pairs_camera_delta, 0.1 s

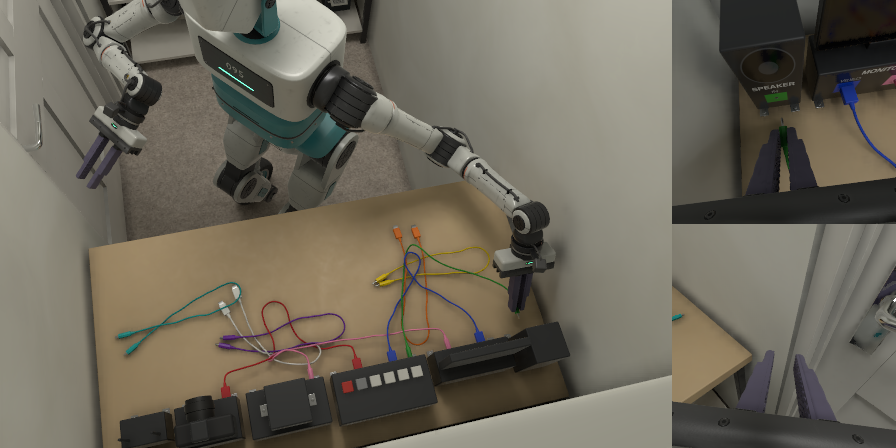R -593 -108 1417, -59 78 20, -76 -62 20, 28. L 436 195 1433, 6 80 59, -98 17 -13, 10. Base. Camera 2255, 5 -37 -93

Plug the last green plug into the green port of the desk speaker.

R: position x=+0 y=+0 z=+0 rotation rx=+0.0 ry=+0.0 rz=+0.0 | L: position x=+7 y=+17 z=+4 rotation rx=-0.1 ry=+0.2 rz=-0.4 grip=-10 | base forward=+0 left=+0 turn_left=+0.0
